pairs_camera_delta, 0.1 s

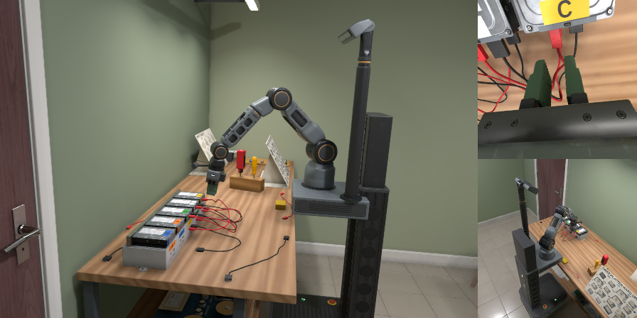R -119 143 1607, -19 96 22, 14 -19 97, 20. Base. Camera 598, 3 -98 -20

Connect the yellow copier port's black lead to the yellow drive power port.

position x=+13 y=-4 z=-43 rotation rx=+0.0 ry=+0.0 rz=-0.2 grip=+16 | base forward=+0 left=+0 turn_left=+0.0
